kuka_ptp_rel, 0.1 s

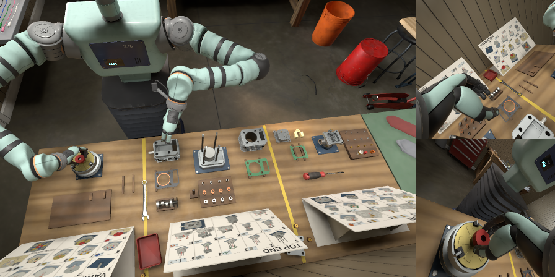R joints 87 64 -104 95 -72 84 37, 386 -238 100, -1 -1 -100, -85 52 0, 27, tips 13 20 104, 19 61 105, 3 59 105. L joints 64 72 -44 137 92 -88 102, 407 134 279, -5 -26 -97, -98 17 0, 30, tips 13 -18 105, 18 -61 105, 4 -60 105. Torso joints 278. Base. Camera 775 202 965, -43 10 -89, 14 99 5

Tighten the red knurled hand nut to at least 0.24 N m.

R: PTP_REL {A1 -2.13, A2 3.45, A3 1.64, A4 2.77, A5 2.87, A6 -7.41, A7 10.11}
R: GRIP(12.6)
L: GRIP(29.9)
